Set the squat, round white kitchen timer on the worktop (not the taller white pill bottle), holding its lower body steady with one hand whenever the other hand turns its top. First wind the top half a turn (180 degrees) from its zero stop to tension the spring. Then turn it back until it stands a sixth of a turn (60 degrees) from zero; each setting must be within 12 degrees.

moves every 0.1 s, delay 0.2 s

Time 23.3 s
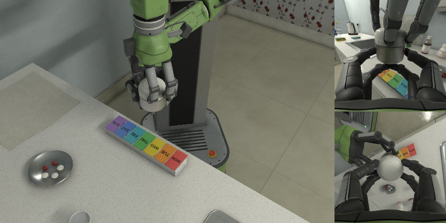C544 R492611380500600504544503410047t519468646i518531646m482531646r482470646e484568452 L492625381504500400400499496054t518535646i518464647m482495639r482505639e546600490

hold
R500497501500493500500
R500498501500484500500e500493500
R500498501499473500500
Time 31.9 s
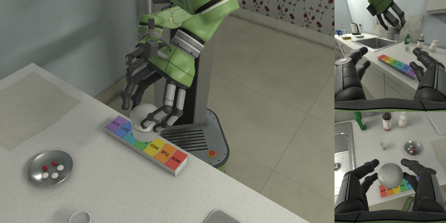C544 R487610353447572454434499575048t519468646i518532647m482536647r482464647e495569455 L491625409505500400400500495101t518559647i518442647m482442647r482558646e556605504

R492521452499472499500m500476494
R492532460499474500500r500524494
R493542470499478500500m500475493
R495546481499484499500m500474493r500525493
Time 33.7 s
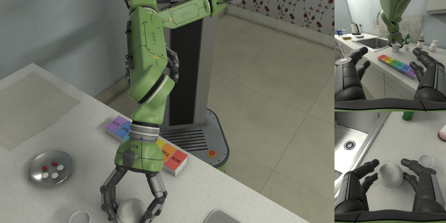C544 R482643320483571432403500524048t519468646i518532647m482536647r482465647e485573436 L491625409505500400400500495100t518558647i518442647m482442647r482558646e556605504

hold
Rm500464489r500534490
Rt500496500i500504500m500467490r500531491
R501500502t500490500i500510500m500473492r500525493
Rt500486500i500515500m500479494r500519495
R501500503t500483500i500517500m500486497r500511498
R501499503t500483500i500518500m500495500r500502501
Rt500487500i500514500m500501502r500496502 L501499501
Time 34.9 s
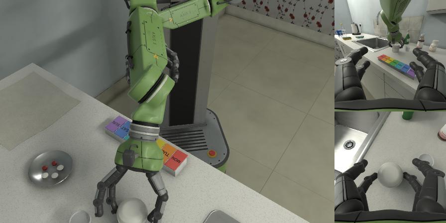C544 R482644321483572432403500524101t519441647i518558647m482539648r482460648e485574437 L491625409505500400400500495100t518558647i518442647m482442647r482558646e556605504

R507475528501500500500m500513498r500489498
R508470535502500499500r500494498 L501499502
R509467538504500499500
R509468536507500499500
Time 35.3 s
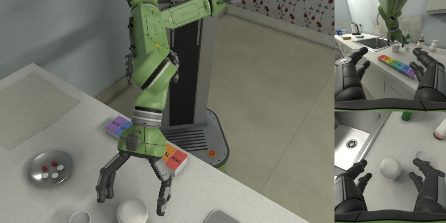C544 R484638327484572433403500523103t519441647i518559647m482557648r482443648e485578446 L491625409505500400400500495100t518558647i518442647m482442647r482558646e555605504

R508470530509500498500m500501500
R505477520509500498500
R503484512508500498500
R502492506
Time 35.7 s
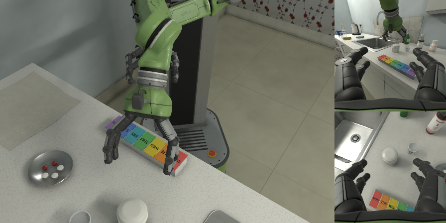C544 R487625342485577438403500523103t519441647i518559647m482560647r482440646e485577457 L491625409505500400400500495100t518558647i518442647m482442647r482558646e555605504

R501496503
hold
hold
hold
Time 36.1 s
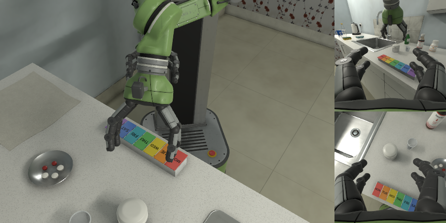C544 R488622345487582444403500523103t519441647i518559647m482560647r482440646e485575457 L491625409505500400400500495100t518558647i518442647m482442647r482558646e555605504

hold
hold
hold
hold
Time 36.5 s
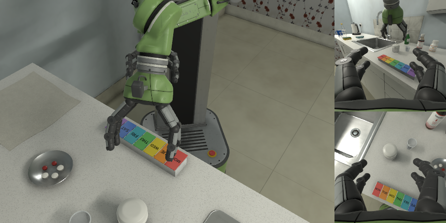C544 R488621345487582444403500523103t519441647i518559647m482560647r482440646e485575457 L491625409505500400400500495100t518558647i518442647m482442647r482558646e555605504

hold
hold
hold
hold
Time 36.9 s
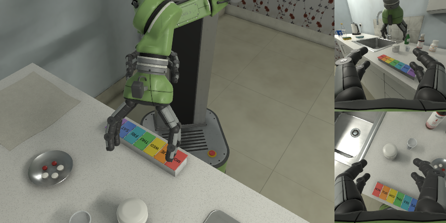C544 R488621345487582444403500523103t519441647i518559647m482560647r482440646e485575457 L491625409505500400400500495100t518558647i518442647m482442647r482558646e555605504

hold
hold
hold
hold
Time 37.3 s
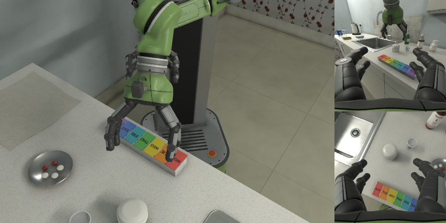C544 R488621345487582444403500523103t519441647i518559647m482560647r482440646e485575457 L491625409505500400400500495100t518558647i518442647m482442647r482558646e555605504

done
